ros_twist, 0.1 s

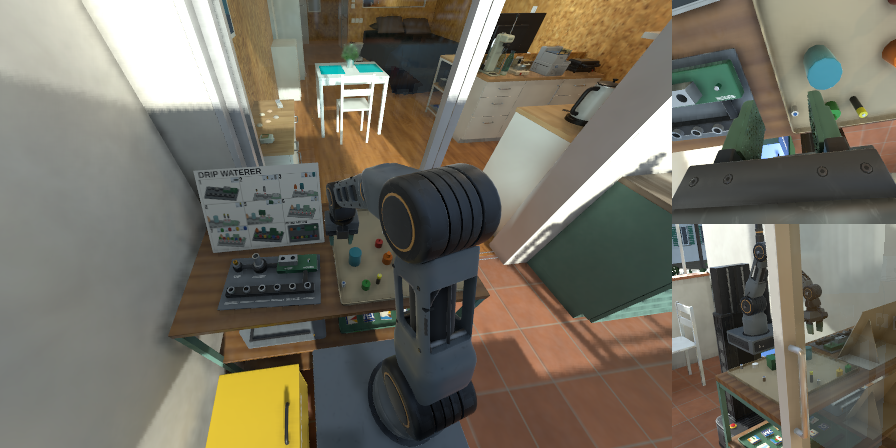R 469 86 140, 4 0 -100, -5 -100 -1, 46. Base. Head -7 47. Camera 19 157 693, 68 -8 -73, -12 -99 0

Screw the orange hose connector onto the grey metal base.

twist: {linear: {x: -0.042, y: -0.286, z: -0.064}, angular: {x: -0.01, y: 0.03, z: 0.01}}
gripper: {position: 0.046}
cmd_vel: {linear: {x: 0.000, y: 0.000}, angular: {z: 0.00}}
head: {pan: 0.00, tilt: 0.00}
